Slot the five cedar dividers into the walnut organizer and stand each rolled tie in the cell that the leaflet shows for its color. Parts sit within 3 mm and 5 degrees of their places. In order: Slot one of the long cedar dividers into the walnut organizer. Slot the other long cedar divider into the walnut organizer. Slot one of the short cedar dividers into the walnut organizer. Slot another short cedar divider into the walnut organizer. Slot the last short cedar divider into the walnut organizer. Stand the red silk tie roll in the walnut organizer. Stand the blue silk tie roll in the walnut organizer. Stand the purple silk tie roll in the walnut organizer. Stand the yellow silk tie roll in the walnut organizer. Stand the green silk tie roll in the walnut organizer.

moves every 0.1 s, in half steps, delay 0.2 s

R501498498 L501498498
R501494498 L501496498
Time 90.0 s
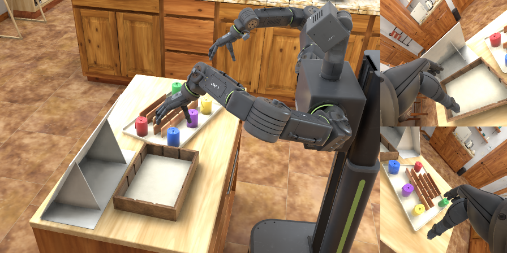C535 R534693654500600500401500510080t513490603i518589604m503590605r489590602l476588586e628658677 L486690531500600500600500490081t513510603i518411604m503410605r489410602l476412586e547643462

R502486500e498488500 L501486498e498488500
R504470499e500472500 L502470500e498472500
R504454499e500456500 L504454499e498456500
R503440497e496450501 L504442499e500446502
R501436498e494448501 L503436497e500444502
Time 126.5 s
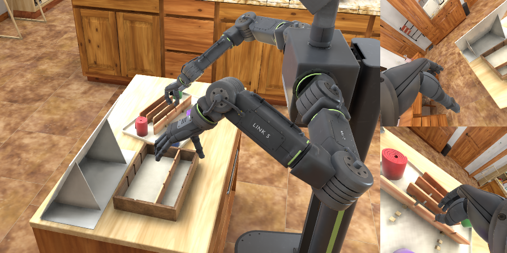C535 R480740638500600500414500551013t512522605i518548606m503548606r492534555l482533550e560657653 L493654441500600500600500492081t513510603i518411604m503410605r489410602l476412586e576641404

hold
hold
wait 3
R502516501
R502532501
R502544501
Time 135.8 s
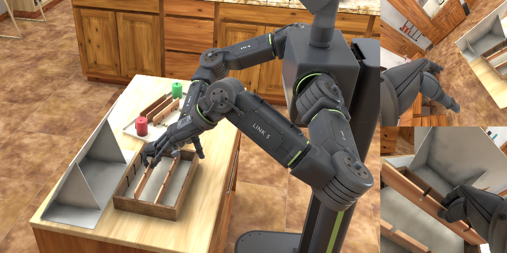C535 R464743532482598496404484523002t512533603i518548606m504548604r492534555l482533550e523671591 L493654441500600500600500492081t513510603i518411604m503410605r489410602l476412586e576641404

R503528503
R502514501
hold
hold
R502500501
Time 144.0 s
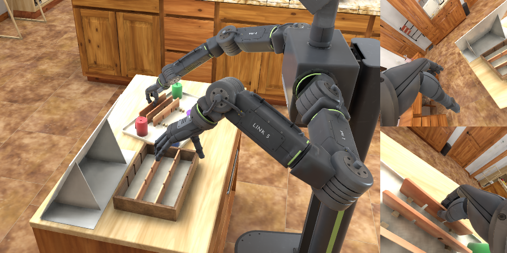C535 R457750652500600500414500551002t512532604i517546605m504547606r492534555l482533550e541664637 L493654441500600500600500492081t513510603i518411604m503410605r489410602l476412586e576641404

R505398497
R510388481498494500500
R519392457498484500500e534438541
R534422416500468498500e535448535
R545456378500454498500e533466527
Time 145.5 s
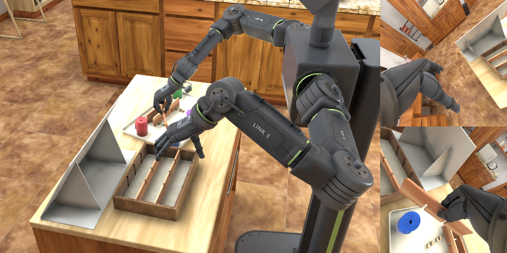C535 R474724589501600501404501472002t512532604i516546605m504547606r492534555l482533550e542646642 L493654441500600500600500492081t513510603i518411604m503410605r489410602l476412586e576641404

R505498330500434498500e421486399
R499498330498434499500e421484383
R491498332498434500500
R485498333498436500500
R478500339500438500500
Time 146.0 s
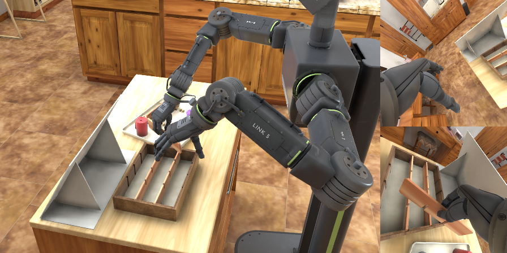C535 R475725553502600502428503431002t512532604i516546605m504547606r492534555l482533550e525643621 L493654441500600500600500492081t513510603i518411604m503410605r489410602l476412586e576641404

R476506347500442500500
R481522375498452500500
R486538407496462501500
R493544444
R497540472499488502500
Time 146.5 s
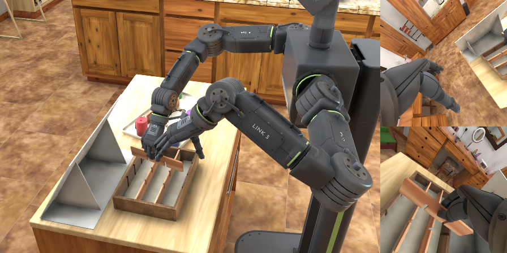C535 R470727523502600504462505408002t512532604i516546605m504547606r492534555l482533550e519655596 L493654440500600500600500492081t513510603i518411604m503410605r489410602l476412586e576641404

R500526490499496502500
hold
R502504500
hold
hold
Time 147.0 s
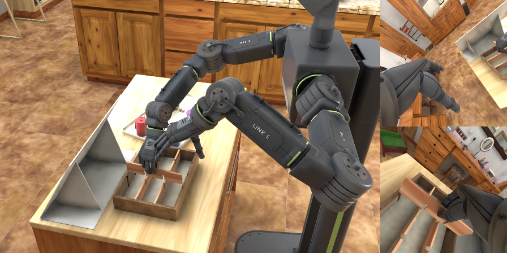C535 R469733517501600503469504405002t512532604i516546605m504547606r492534555l482533550e519661591 L493654441500600500600500492081t513510603i518411604m503410605r489410602l476412586e576641404

hold
hold
hold
R503498503
hold
hold
R503498503
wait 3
R503504503490496502500
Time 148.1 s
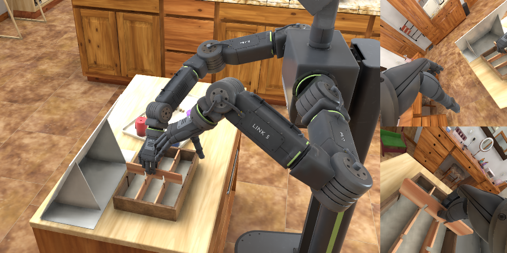C535 R469733517501600503469503405002t512532604i516546605m504547606r492534555l482533550e519661591 L493654441500600500600500492081t513510603i518411604m503410605r489410602l476412586e576641404

R503510503481492505500
R501514506477490506500
R501514506477492506500
R501508506482494504500
R503504503
hold
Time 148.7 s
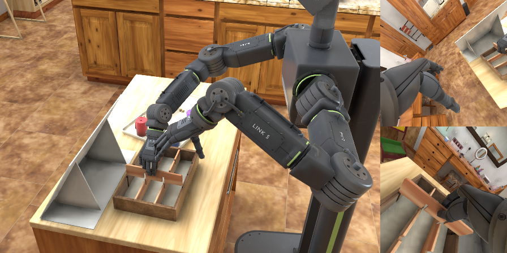C535 R469736517498600491474490404002t512532604i516546605m504547606r492534555l482533550e522669595 L493654441500600500600500492081t513510603i518411604m503410605r489410602l476412586e576641404

hold
hold
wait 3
R504500499
R504506499e502500491
R504516499e503506487
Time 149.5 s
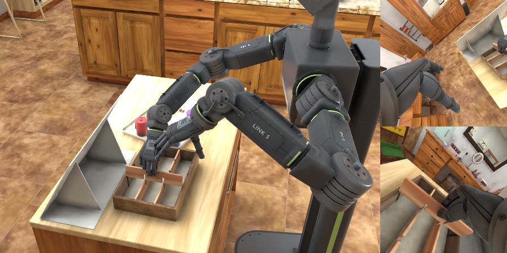C535 R469736517498599488475488404002t512532604i516546605m504547606r492534555l482533550e523670595 L493654441500600500600500492081t513510603i518411604m503410605r489410602l476412586e576641404

R502520501
R502518501
R502512501
hold
hold
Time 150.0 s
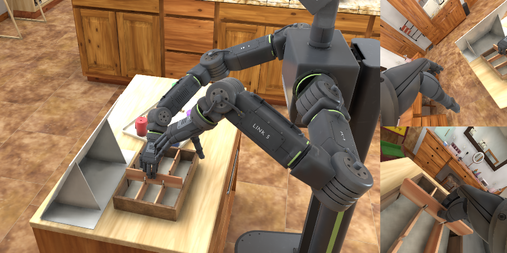C535 R469740517498599488475488404002t512532604i516546605m504547606r492534555l482533550e523672593 L493654441500600500600500492081t513510603i518411604m503410605r489410602l476412586e576641404

hold
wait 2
R502500501499500502500
R502512501
R502528501
R502540501
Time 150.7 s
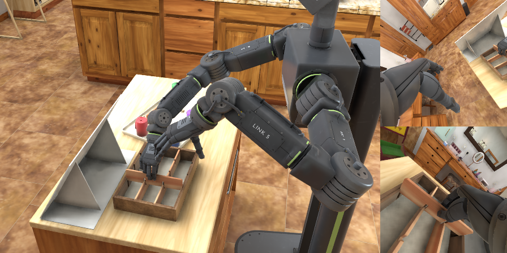C535 R469741517497599487475487404002t512532604i516546605m504547606r492534555l482533550e524673593 L493654441500600500600500492081t513510603i518411604m503410605r489410602l476412586e576641404

R502544501
R502536501
R503528503
R503516503500502500500
hold
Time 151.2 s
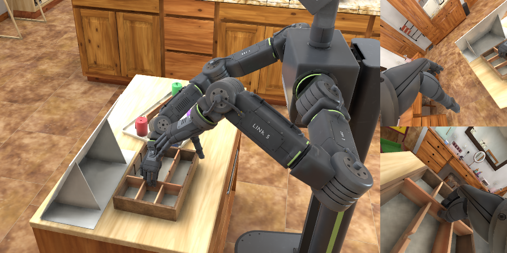C535 R469749517497599487475487404002t512532604i516546605m504547606r492534555l482533550e526678589 L493654441500600500600500492081t513510603i518411604m503410605r489410602l476412586e576641404

hold
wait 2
Rt500501500i501500500m499500500
R502498501t499500500i500499500m500499500
R502476501t500499500i500501500m500501500
R503448503t500499500i499501500m500502500
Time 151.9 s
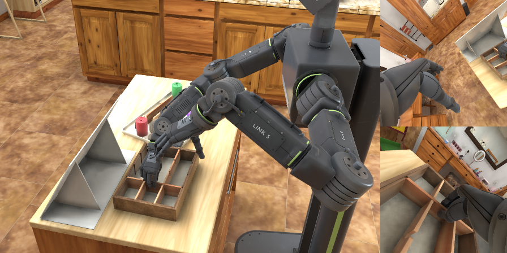C535 R469750517497599487474487404003t512531605i517547606m504548606r492534555l482533550e526679588 L493654441500600500600500492081t513510603i518411604m503410605r489410602l476412586e576641404

R501416520500506500500t500498500i499502500m500503500e476436557
R502402543502516500500t500498500i499503500m500503500
R501418584502534500500t501496500i501505500m501505500
R502448621501548498500t501496500i502504500
R502474648501558498500i502503500
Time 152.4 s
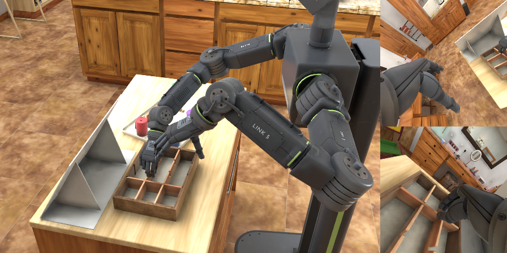C535 R468735523495599489466488407010t512528605i516551606m504552606r492534555l482533550e522666601 L493654441500600500600500492081t513510603i518411604m503410605r489410602l476412586e576641404

R500488658503562495500i502501500e524430601
R501494660503564495500i502501500e546472608
R501498660501566496500m501500499e561506609
R499498661501566496500e567522599
R497498661503566497500e568520587
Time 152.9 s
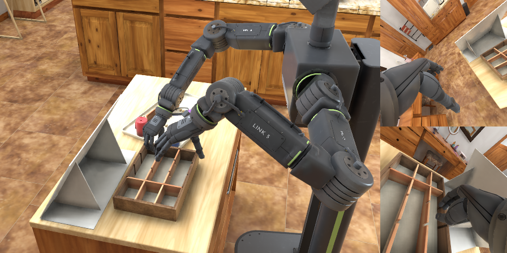C535 R468732555494600493429491430016t512525605i519554606m505554606r492534555l482533550e529655625 L493654441500600500600500492081t513510603i518411604m503410605r489410602l476412586e576641404

R497498661503566497500e567516577
R497500661503566497500
R495498661503566495500
R495500661501566496500
R495500661501566496500e544496537
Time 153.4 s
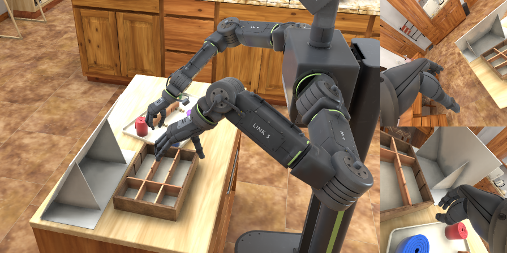C535 R467732589494600498405494471016t512525605i520554606m506554605r492534555l482533550e543658641 L493654441500600500600500492081t513510603i518411604m503410605r489410602l476412586e576641404

R497500661501564496500
R496498659501564496500
R496500659501564496500
R496502655501564496500
R497506645501560496500e507500504
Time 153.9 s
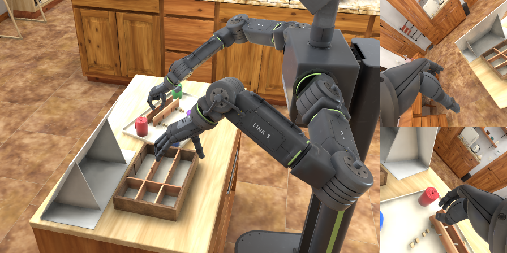C535 R465732622497600500402497517016t512525605i520554606m506554605r492534555l482533550e552657648 L493654441500600500600500492081t513510603i518411604m503410605r489410602l476412586e576641404

R498520622501550496500e495506495
R497534593500538498500e485514487
R497540558500524500500
R499536529500514500500
R501524512
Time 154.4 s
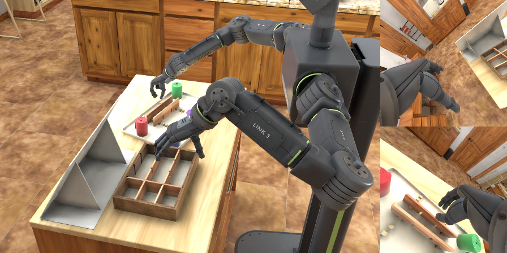C535 R464737646500600499413500549016t512525605i520554606m506554605r492534555l482533550e552659648 L493654441500600500600500492081t513510603i518411604m503410605r489410602l476412586e576641404

hold
R502504500
hold
hold
hold
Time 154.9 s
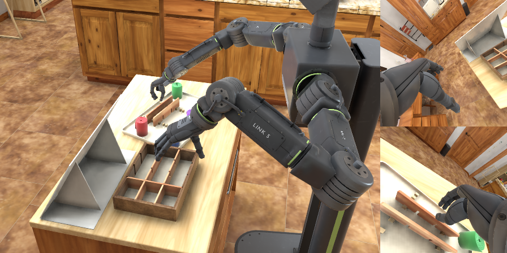C535 R464740648500600500414500552016t512525605i520554606m506554605r492534555l482533550e551660647 L493654441500600500600500492081t513510603i518411604m503410605r489410602l476412586e576641404

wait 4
Rt500496500i498494500m498493500
hold
Ri499494500
Rt500498500i500496499
hold
hold
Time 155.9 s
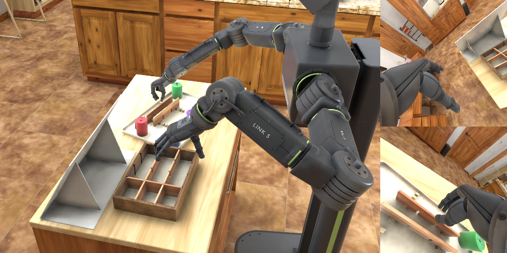C535 R464740648500600500414500552013t512522605i518548606m504547605r492534555l482533550e551660646 L493654441500600500600500492081t513510603i518411604m503410605r489410602l476412586e576641404

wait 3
R504518499
R504536499
R504548499
R502548500
R504538499
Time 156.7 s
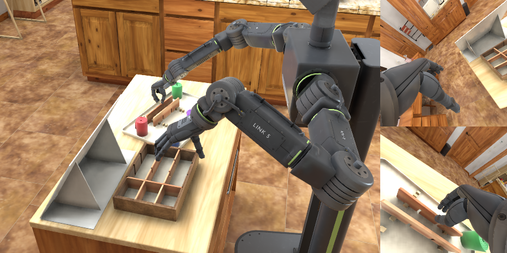C535 R465745648500600500414500552013t512521605i518546605m504547605r492534555l482533550e550663645 L493654441500600500600500492081t513510603i518411604m503410605r489410602l476412586e576641404

R506528499
R505516497
hold
hold
hold
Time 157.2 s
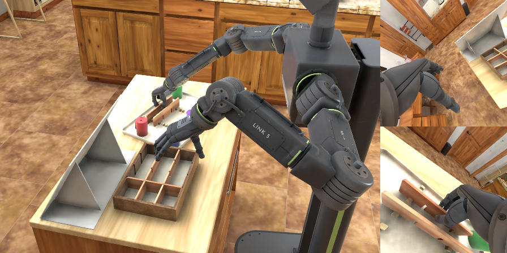C535 R465751647500600500414500552013t512521605i518546605m504547605r492534555l482533550e549666643 L493654441500600500600500492081t513510603i518411604m503410605r489410602l476412586e576641404

hold
Rt501512500
hold
hold
Rt500505499
Rt500506499i499498500
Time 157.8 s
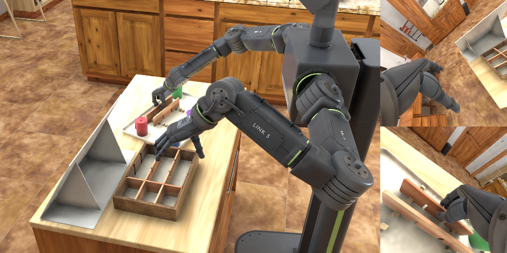C535 R465751647500600500414500552004t513530605i518547605m504547605r492534555l482533550e549667643 L493654441500600500600500492081t513510603i518411604m503410605r489410602l476412586e576641404

Rt500508498i499496499m499499500
Rt500510498i499494499m499498500
Rt500510497i499493498m499497500
Rt500510497i499492498m500496500
Rt500510496i500491497m501495499
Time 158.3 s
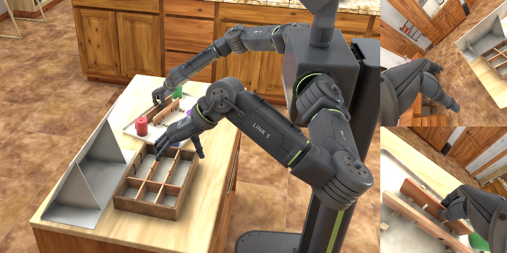C535 R465751647500600500414500552002t512533605i517547606m502548606r492534555l482533550e549666643 L493654441500600500600500492081t513510603i518411604m503410605r489410602l476412586e576641404

hold
hold
R506496499
R508492498
R506474499
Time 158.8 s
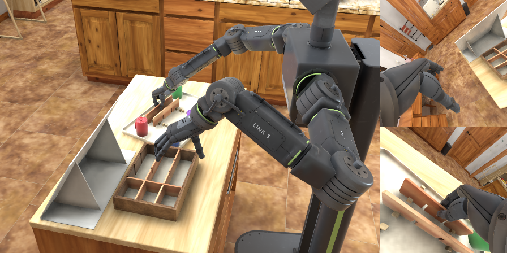C535 R465751647500600500414500552002t512532605i518546606m503546606r492534555l482533550e549666643 L493654441500600500600500492081t513510603i518411604m503410605r489410602l476412586e576641404

R504452499
R504424499
R503400497500498500500e519446530
R505388486500492500500
R507390468500482498500
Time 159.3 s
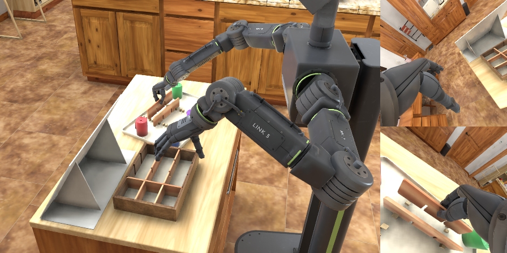C535 R466740647499600500414500552002t512532605i518545606m503547607r492534555l482533550e552661647 L493654441500600500600500492081t513510603i518411604m503410605r489410602l476412586e576641404

R510418438500466498500
R512452411500450498500
R516478392500440498500
R516492383500434498500e493492497
R517496381500434498500e486492493
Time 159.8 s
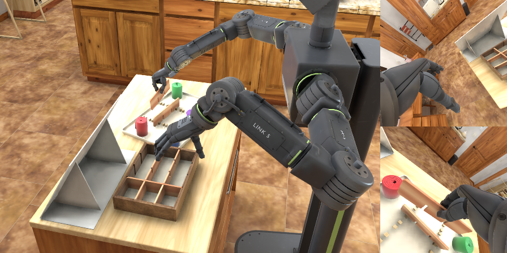C535 R467725634500600500404500529002t512532605i518545606m503547607r492534555l482533550e556653652 L493654441500600500600500492081t513510603i518411604m503410605r489410602l476412586e576641404

R517498381500434498500e479492489
R517500379500434498500
R517500379498434499500
R517500379498434499500
R517500381498434499500
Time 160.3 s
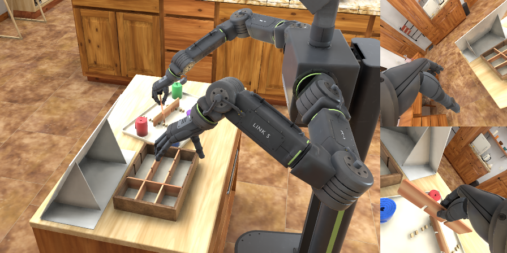C535 R470724609501600501402502482002t512532605i518545606m503547607r492534555l482533550e552652650 L493654441500600500600500492081t513510603i518411604m503410605r489410602l476412586e576641404

R517500379500434500500e453494466
R517498381500434500500
R517498381500434500500
R517498381500434498500
R517498381500434498500
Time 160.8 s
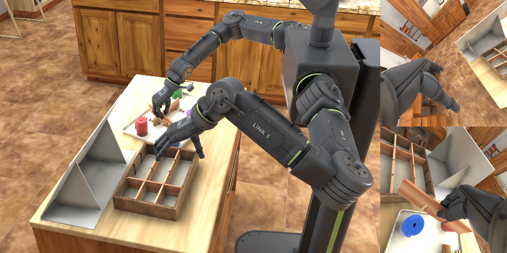C535 R473725584502600502421503439002t512532605i518545606m503547607r492534555l482533550e543652643 L493654441500600500600500492081t513510603i518411604m503410605r489410602l476412586e576641404

R518500383500436498500
R518504387500438500500
R516508393500442500500e453524431
R514524410500450500500e459532432
R510538430498460500500e469536439
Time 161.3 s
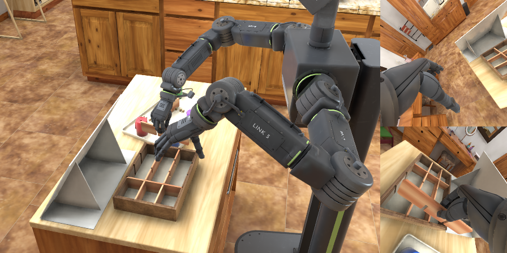C535 R476725560501600504457504410002t512532605i518545606m503547607r492534555l482533550e533655630 L493654441500600500600500492081t513510603i518411604m503410605r489410602l476412586e576641404

R508544457498474500500
R507538478
R504524493
R504512499
hold
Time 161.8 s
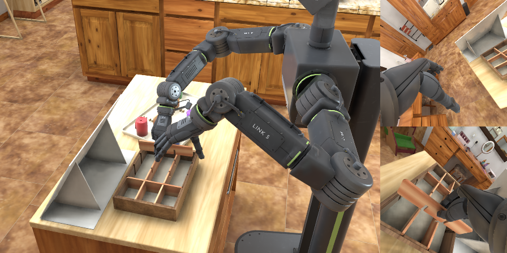C535 R478733550501600503474504403002t512532605i518545606m503547607r492534555l482533550e529661622 L493654441500600500600500492081t513510603i518411604m503410605r489410602l476412586e576641404

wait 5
R503498503
hold
hold
hold
R503504503491502504500
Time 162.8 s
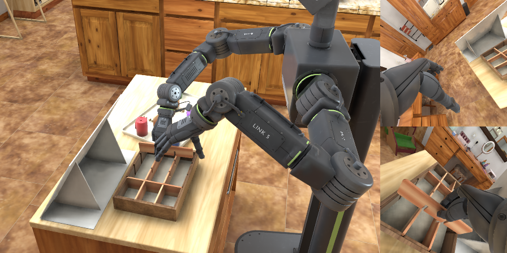C535 R478734550501600503474503403002t512532605i518545606m503547607r492534555l482533550e529662622 L493654441500600500600500492081t513510603i518411604m503410605r489410602l476412586e576641404

R503508503481506507500
R503512505475508508500
R503512505477508507500
R503508503485504506500
R503504503493502504500
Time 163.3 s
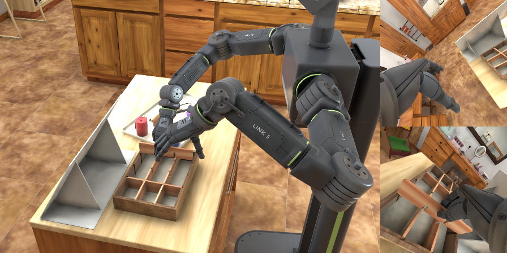C535 R478735550497600492471491405002t512532605i518545606m503547607r492534555l482533550e532666625 L493654441500600500600500492081t513510603i518411604m503410605r489410602l476412586e576641404

hold
R502500501
hold
hold
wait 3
R504498499
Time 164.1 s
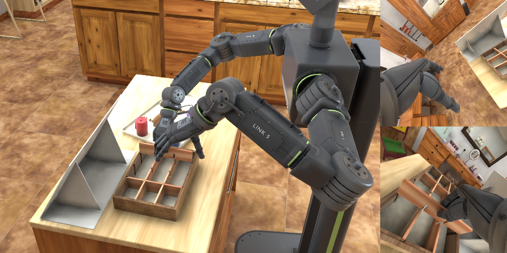C535 R478736550495599489470488405002t512532605i518545606m503547607r492534555l482533550e534668626 L493654441500600500600500492081t513510603i518411604m503410605r489410602l476412586e576641404

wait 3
R502500500498500500500
R501500498
R504508499
R504516499
R502520501
